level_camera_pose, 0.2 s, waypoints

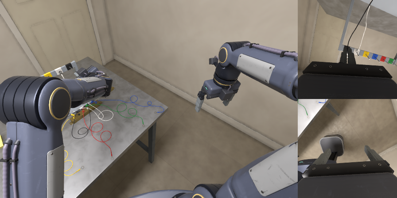R 242 472 394, 0 100 0, 97 0 26, 110. L -330 474 585, -69 28 66, -63 21 -75, 3. Camera 1540, 0 74 67, 100 0 0
R561618348500600500597500526110 L418618396431528566437521425003

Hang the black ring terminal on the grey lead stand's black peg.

L416619398430528566438521425000
